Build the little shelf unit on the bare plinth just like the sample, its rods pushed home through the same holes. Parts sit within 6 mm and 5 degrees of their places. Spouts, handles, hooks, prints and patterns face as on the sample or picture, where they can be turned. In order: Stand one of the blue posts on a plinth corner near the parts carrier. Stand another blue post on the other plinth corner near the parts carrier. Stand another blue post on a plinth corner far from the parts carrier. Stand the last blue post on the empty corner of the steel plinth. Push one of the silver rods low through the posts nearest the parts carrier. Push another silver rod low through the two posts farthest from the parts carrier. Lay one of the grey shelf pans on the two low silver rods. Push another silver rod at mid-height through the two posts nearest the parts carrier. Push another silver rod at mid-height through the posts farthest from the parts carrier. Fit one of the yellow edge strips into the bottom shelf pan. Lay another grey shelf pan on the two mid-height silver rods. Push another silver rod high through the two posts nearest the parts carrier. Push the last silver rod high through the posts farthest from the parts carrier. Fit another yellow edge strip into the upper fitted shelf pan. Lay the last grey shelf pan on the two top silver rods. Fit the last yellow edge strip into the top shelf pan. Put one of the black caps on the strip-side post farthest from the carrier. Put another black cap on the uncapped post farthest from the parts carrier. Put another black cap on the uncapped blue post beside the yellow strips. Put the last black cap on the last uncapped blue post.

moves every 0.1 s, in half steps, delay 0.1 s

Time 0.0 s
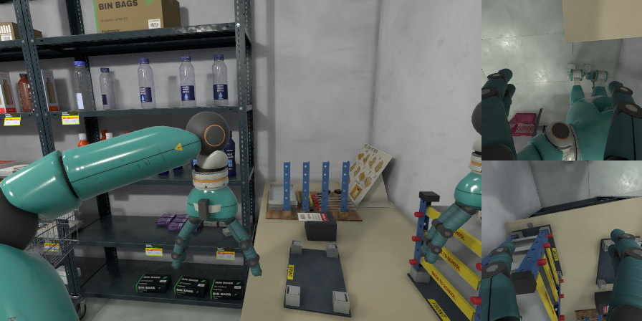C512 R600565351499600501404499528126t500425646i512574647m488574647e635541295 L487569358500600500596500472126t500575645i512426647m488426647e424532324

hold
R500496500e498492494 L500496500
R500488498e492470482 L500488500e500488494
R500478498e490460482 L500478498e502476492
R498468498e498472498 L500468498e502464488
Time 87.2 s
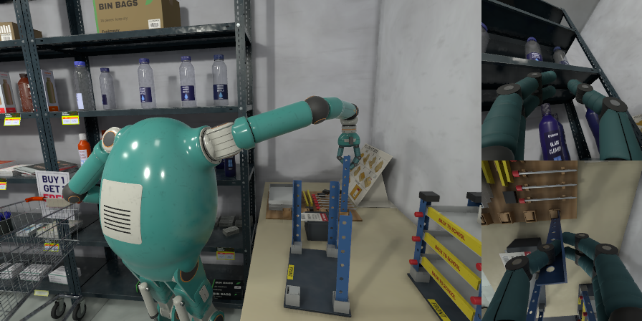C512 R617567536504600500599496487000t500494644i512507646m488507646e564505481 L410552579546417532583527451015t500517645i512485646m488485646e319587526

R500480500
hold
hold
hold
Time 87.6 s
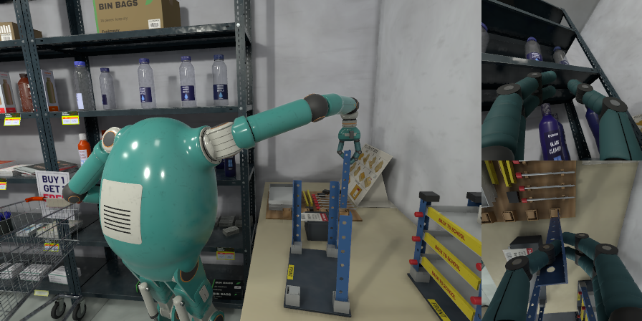C512 R617564536504600499599496487000t500494644i512507646m488507646e564505481 L410552579546417532583527451015t500517645i512485646m488485646e319587526

R498480500498504500500
R498458500498508500500
R496430500500512500500
R490412498500516500500e486466512
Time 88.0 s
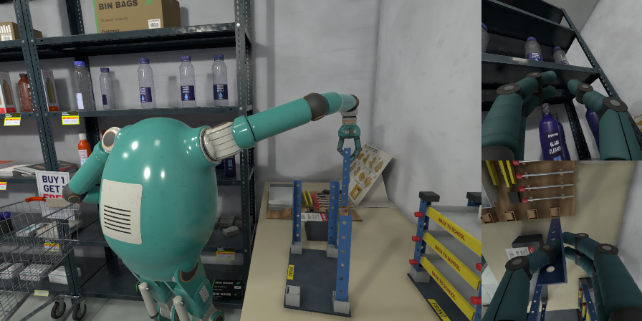C512 R617558535504600498598496483000t500494644i512507646m488507646e563502482 L410552579546417532583527451015t500517645i512485646m488485646e319587526

R468410489500520500500e488454482
R443424479498522502500e487454448
R423452468498520502500
R409478464498518500500
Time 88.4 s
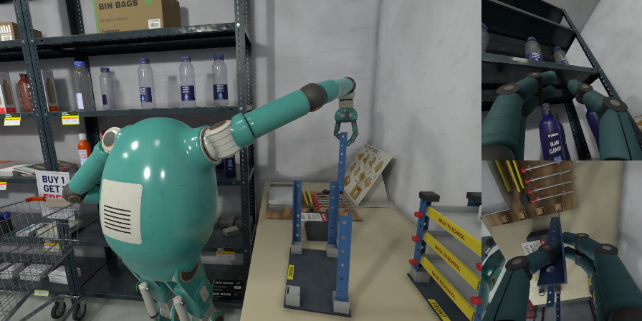C512 R609540532504600498595496468000t500494644i512507646m488507646e560493473 L410552579546417532583527451015t500517645i512485646m488485646e319586526

R401496462498518502500
R397498463500516502500
R397500463500516502500
R395498463500516502500
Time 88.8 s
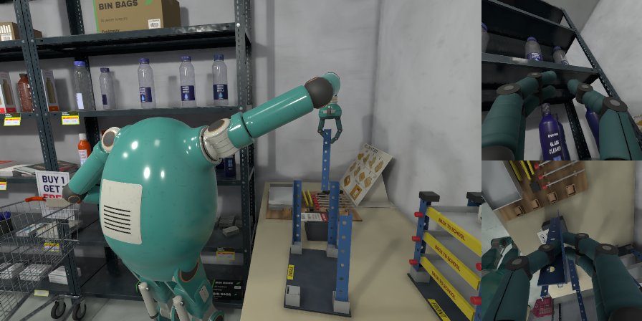C512 R588539524504600497590495457000t500494644i512507646m488507646e560494454 L410552579546417532583527451015t500517645i512485646m488485646e319587526

R395500463498516502500
R397498461498516504500
R397498463498518504500
R397498463498516502500
